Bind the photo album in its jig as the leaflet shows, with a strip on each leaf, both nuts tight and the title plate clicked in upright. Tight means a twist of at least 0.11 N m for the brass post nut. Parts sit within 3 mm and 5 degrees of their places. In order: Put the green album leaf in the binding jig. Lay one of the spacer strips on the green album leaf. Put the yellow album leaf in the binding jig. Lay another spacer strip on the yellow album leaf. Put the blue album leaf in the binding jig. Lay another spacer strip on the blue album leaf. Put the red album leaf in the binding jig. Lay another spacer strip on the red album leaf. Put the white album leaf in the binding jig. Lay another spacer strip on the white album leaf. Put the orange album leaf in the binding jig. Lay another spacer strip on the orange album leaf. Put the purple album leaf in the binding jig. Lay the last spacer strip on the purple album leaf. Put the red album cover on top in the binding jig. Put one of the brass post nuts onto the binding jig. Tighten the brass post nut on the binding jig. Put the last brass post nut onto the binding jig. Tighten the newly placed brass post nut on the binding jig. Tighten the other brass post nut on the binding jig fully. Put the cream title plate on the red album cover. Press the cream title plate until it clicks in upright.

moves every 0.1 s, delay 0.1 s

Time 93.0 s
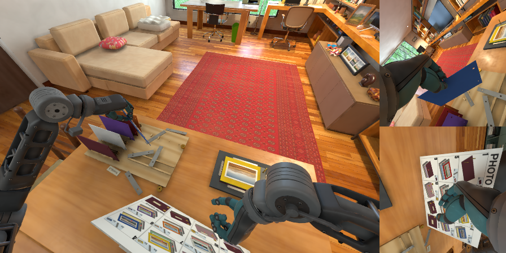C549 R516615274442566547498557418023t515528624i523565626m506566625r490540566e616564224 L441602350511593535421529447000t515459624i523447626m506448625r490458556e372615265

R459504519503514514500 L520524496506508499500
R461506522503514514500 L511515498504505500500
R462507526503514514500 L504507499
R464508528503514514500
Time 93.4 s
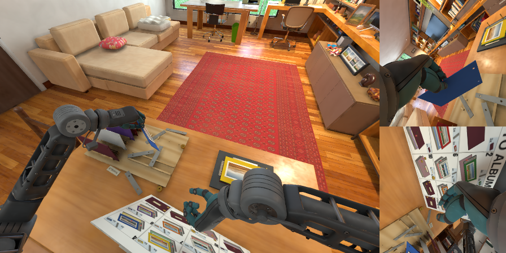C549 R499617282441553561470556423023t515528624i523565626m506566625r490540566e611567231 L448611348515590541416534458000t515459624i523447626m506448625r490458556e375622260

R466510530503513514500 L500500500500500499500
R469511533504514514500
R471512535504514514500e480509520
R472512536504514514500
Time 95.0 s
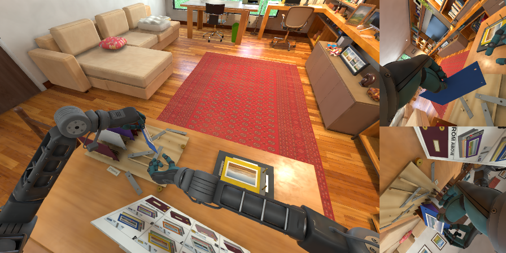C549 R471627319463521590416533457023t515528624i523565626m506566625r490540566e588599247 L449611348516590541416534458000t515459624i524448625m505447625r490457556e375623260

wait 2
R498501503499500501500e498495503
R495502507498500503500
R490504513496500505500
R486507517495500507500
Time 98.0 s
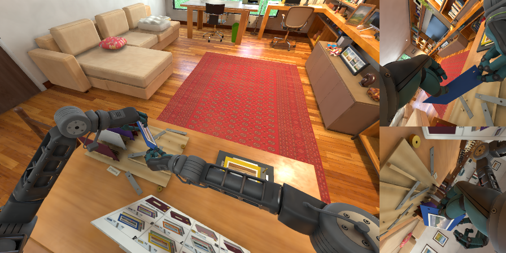C549 R462632332460524589413520455000t515540624i524550625m506553625r490540559e575588257 L449611348516590541416534458020t515471624i524436625m506436625r490458561e375623260

Ri498492497r500501498 Lr500501504
L500497499
L499494498
Rr500501499 L497488496
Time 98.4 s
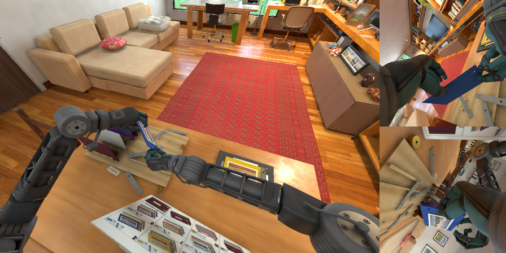C549 R462632332460524589413520455000t515540624i524550626m506553625r490542556e575588257 L449611348516590541416534458020t515471624i524436625m506436625r490460566e375623260

L496485495
R499500500 L497489496
Re500510498 L499496499499500500500
Re502518495 L500500500
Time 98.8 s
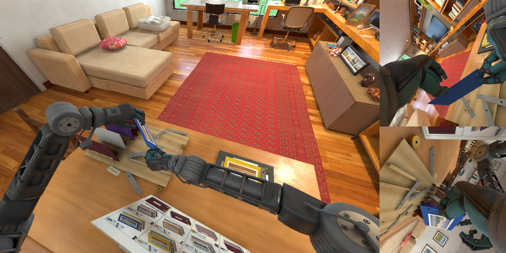C549 R462632332460524589413520455000t515540624i524550625m506553625r490543555e575589257 L447606347516590541416534458020t515471624i524436625m506435625r490460566e374621260

Re503525492
R500500500500500501500e500531491
Re498535489
R500501500500500500500e496535488
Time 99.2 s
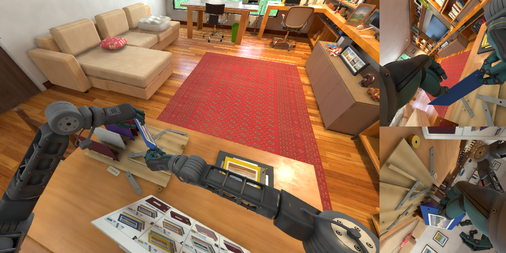C549 R462632332460524588413520455000t515540624i524550625m506553625r490543555e575598254 L447606347516590540416534458020t515471624i524436625m506435625r490460566e374621261

Re493534487
R500499500e492530487 L498498501500499500500
R503495501e496517492 L491493504498496501500
R506490503502501499500 L484488510495493501500
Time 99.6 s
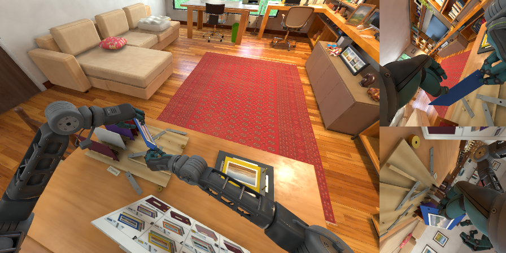C549 R462632332460524588413520455000t515540624i524550625m506553625r490543555e573612249 L447606347516590540416534457020t515471624i524436625m506435625r490460566e374621261

R513480507503501498500 L477487520493490500500
R520471509505501497500 L471491528491488500500
R527465511506502495500 L467495532490486501500
R531462511507502494500 L466496533489485501500
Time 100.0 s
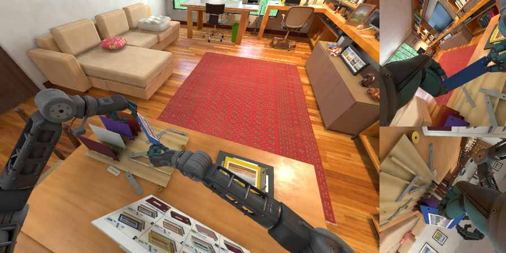C549 R467625335462522590413524457000t515539624i524550625m506553625r490543555e576610248 L438602354511594533422529444020t515471624i524436625m506435625r490460566e372614266

R535462511507502493500 L465497534489485501500
R539464511508502493500e526474497 L465497535490485501500
R541466510508501492500e526474495 L465497535490485501500
R543469509508501491500 L466496534490485501500
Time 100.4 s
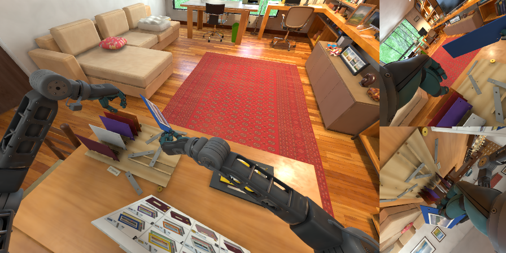C549 R482609339466516593415537463000t515539624i524550625m506553625r490543555e586601248 L424601367504598518436517425020t515471624i524436625m506435625r490460566e372604273

R544472507509500490500 L465497534490485501500
R547474506509500489500 L466497533490485501500
R549477503508499489500 L470498530491487501500
R550480502508499488500 L476498525492489501500
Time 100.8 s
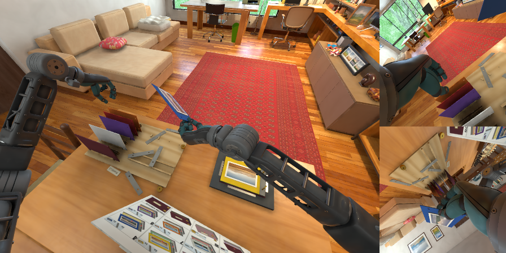C549 R500597342468508594421553469000t515539624i524550625m506553625r490543555e596592244 L409599381501600503453503412020t515471624i524436625m506435625r490460566e378597283

R551483499509498487500 L484499517495492501500
R552486496509498487500 L490500510498496501500
R553490493508497486500 L496501504499498501500
R553494491508497485500
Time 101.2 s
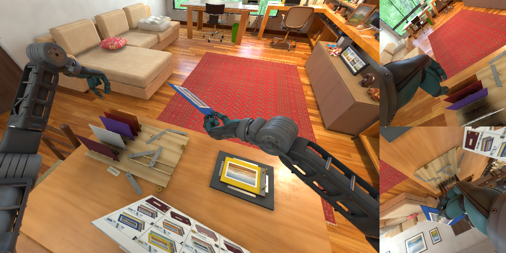C549 R522589342467502594433570475000t515539624i524550625m506553624r490543555e606587236 L402599388500600494463495407020t515471624i524436625m506435625r490460566e385591290

R552498489508496484500
R551502487508495484500
R549505484507494484500
R548508482507494484500
